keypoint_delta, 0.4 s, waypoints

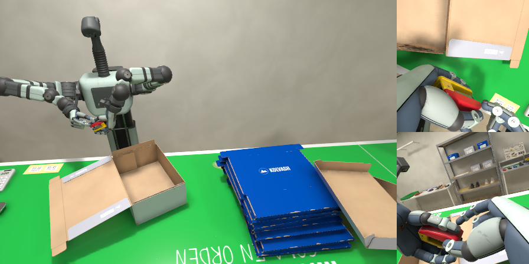R -474 493 878, 94 32 -14, -12 -8 -99, 17, tips 15 19 105, 17 61 105, 5 37 54, -8 36 48. L -459 509 871, -94 34 -4, -34 -93 13, 31, tips 13 -17 105, 18 -60 105, 4 -61 105, -10 -56 102. Base. Camera 766, -1 53 85, 100 1 0

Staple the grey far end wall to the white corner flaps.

R500500500501501508499500491t499494500i496505500m500500508r500499506 L500500500501504500498495501t500498500i500501500m500501500r500500500 B500500500
